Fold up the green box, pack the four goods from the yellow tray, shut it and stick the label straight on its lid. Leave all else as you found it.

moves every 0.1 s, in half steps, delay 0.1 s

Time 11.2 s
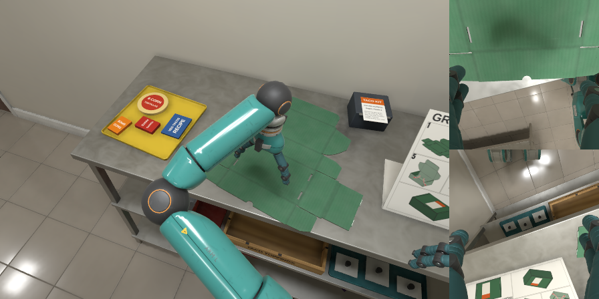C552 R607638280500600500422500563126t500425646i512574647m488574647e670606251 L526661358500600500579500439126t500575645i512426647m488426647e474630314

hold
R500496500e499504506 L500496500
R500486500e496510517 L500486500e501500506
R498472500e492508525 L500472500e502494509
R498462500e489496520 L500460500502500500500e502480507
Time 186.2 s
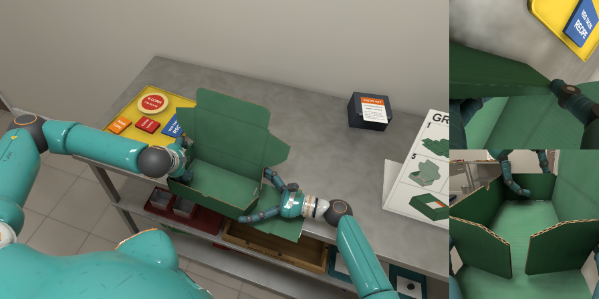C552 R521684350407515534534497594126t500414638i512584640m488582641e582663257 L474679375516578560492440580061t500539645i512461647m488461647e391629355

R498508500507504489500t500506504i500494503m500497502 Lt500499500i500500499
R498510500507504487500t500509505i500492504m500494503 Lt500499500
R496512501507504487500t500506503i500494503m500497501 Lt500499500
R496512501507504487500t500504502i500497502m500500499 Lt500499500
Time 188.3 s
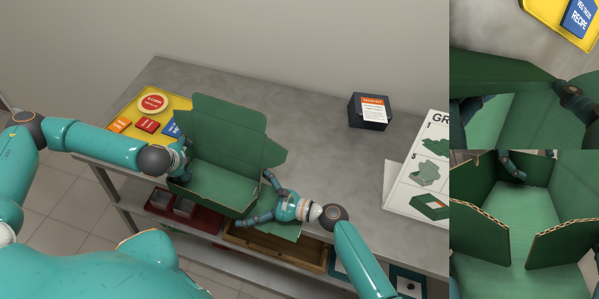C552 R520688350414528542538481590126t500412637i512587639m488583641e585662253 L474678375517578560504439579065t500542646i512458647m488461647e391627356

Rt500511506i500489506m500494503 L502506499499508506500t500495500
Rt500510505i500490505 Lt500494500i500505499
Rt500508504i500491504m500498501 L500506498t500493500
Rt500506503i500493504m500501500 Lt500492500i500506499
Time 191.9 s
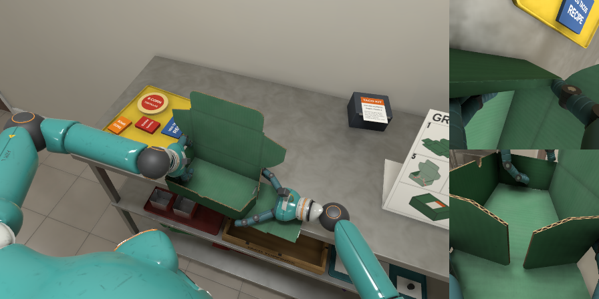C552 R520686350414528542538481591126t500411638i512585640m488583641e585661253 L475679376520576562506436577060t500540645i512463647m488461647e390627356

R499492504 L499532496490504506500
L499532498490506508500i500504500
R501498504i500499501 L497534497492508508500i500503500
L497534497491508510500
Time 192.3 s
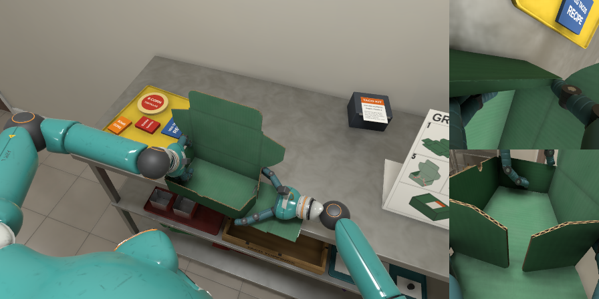C552 R520684350414528542538481591126t500411637i512585640m488583641e586660253 L475679376519576562507436576061t500540645i512463646m488461647e390627356

hold
Li500501500
Lt500478497
L494532499489502503500
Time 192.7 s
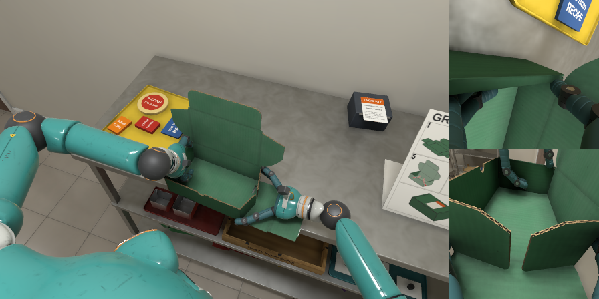C552 R520684350414528542538481591126t500411638i512585640m488583641e586660253 L475679376519576562511435575059t500539645i512463647m488461647e391627356

Lt500479497i500500499
L494532501i500499500
Ri500499500
Rt500501500 L494524499487498503500
Rt500499499i500501499m500501499 L496516499t500480498i500499500
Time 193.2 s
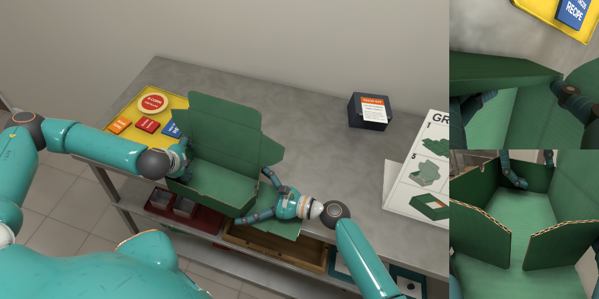C552 R520684350414528542538481591126t500411638i512585640m488583641e586660253 L475679376520575563511435575059t500539645i512463646m488461647e391627356

Rt500497498i500503498m500503498 L496510499487496501500i500498500
R504498499t500496497i500504497m500504497 L497506497t500482498
R528494488t500496497i500505497m500505497 L497500497490496500500
R549490477t500509506i500494504m500495503e520480470 L499498496490496500500t500486498
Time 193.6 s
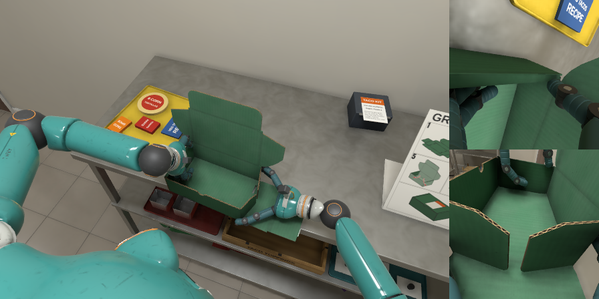C552 R520684350414528542538481591126t500409635i512587638m488586639e586660253 L475678376519577560510437577056t500534646i512461646m488461647e391626356

R555488470502502499500t500515510i500487508m500489507 L508498494492496498500t500491498
R547486466507502496500t500515509i500486508m500488507 L519498488t500496498
R537488460515504491500t500514505i500487505m500489505 L528498486t500501499
R527486455522508487500t500511503i500489503m500489503 L530496487498498500500t500513501
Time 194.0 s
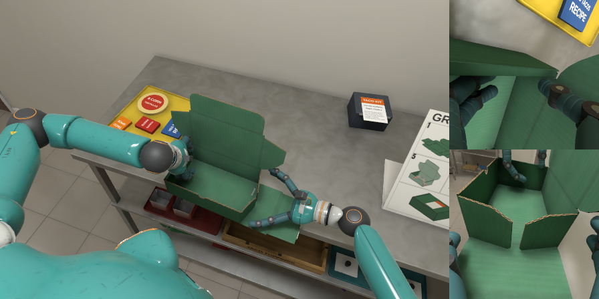C552 R531681344415529544539478590126t500420643i512578644m488578644e590656245 L477676375518580558507440580046t500524644i512461646m488461647e393625357

R524488452524510485500t500506501i500489501m500489501 L526500488496496501500t500514501
R522490454524508485500t500501500i500487500m500487500 L523504489492496500500t500511501
R519490455522508487500t500502500i500488500m500488500 L519506490487494501500
R517492455522508487500t500508500i500488500m500488500 L515510491485492503500
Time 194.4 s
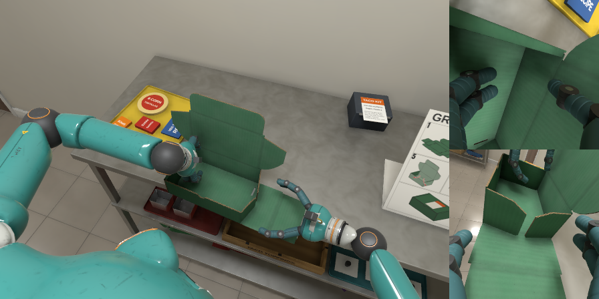C552 R536677335421530554540459582117t500430645i512563647m488564647e592653230 L483676372517581556506443582059t500537645i512461646m488461647e400626358

R518496453525510483500t500511500i500488500m500487500e495486427 L512512493479490501500
R516500450525510481500t500511500i500488500m500488500 L508514494473486502500t500501500
R510504449524512479500t500509500i500488500m500488500 L503516495471484501500
R508508450524512477500t500509500i500495500m500495500 L501516494471484501500
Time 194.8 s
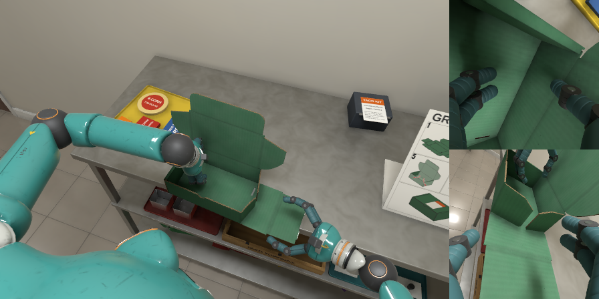C552 R540676325429529564539440570091t500440646i512548647m488549646e591650214 L485678370512589544500456590061t500539645i512461646m488461647e404627358

R507510448525512475500t500509500i500495500m500495500 L501518496470484503500
R507512448525512475500t500510500i500496500m500496500 L501518496470484503500
R506514450524514477500t500510500 L501518496473484502500
R506518452524514477500t500502500i500497500m500497500 L501518496473484502500
